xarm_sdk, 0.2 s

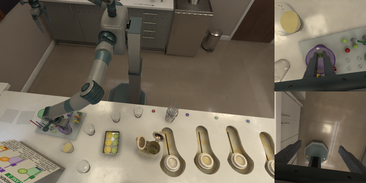R 621 1 396, 0 0 -100, 0 -100 0, 128. L 329 730 64, 0 0 -100, 98 -18 0, 17. Base. Camera -222 1100 1202, 4 -55 -83, -100 -9 1
right.set_servo_cartesian([620.9, 1.3, 396.3, 179.9, 0.1, 0.0])
right.set_gripper_position(850)
left.set_servo_cartesian([328.5, 730.0, 63.9, 180.0, 0.0, 79.7])
left.set_gripper_position(111)
base.move(0.0, 0.0, 0.0)

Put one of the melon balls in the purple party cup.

right.set_servo_cartesian([620.7, 1.2, 396.4, 179.9, 0.1, 0.0])
left.set_servo_cartesian([329.0, 729.7, 64.3, 179.9, -0.1, 79.7])
left.set_gripper_position(98)
